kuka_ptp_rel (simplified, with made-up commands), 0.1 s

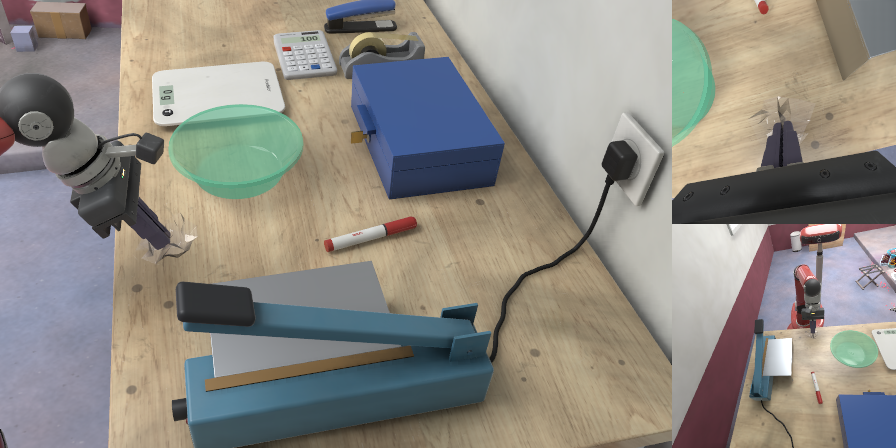R joints -5 5 5 75 -6 75 -167, 559 58 830, 43 -3 -90, -6 -100 0, 2. Torso joints 127. Camera 639 -589 1443, 17 70 -69, 98 -21 2

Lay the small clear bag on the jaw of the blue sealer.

PTP_REL {A1 0.18, A2 -0.32, A3 0.16, A4 1.51, A5 -0.01, A6 -1.19, A7 0.11}
GRIP(0.2)
SET_torso({t1 12.6})
